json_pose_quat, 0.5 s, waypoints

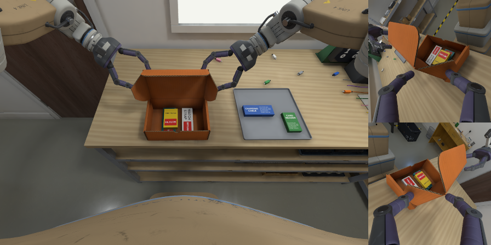R 497 -93 1018, -21 77 -61, 65 57 50, 66, tips 0 -41 146, 0 41 146. L 503 151 1018, -22 -73 -65, -59 63 -50, 66, tips 0 42 146, 0 -40 147. Base. Head 0 58. Camera 89 0 1401, 52 0 -85, 0 -100 0
{"right": {"position": [0.497, -0.093, 1.018], "rotation": [0.241, -0.279, -0.853, -0.370], "gripper": 0.066, "thumb": [0.000, -0.041, 0.146], "index": [0.000, 0.041, 0.146]}, "left": {"position": [0.503, 0.151, 1.018], "rotation": [0.226, 0.246, -0.875, 0.351], "gripper": 0.066, "thumb": [0.000, 0.042, 0.146], "index": [0.000, -0.040, 0.147]}, "base": [0.000, 0.000, 0.000], "head": [0.001, 1.019]}

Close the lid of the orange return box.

{"right": {"position": [0.496, -0.093, 1.018], "rotation": [0.241, -0.280, -0.853, -0.370], "thumb": [0.000, -0.042, 0.146]}, "left": {"position": [0.501, 0.152, 1.018], "index": [0.000, -0.041, 0.147]}}
